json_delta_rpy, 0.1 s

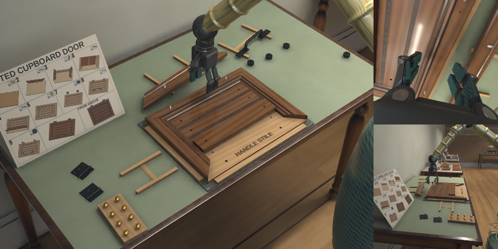R 832 -229 85, -1 0 -100, 99 -15 -1, 72. Base. Camera -38 1002 1361, 43 -56 -70, -79 -62 1

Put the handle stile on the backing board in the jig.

{"arm": {"position": {"x": 21.8, "y": -6.4, "z": 0.2}, "rotation": {"roll": -0.1, "pitch": -0.1, "yaw": 0.4}}}
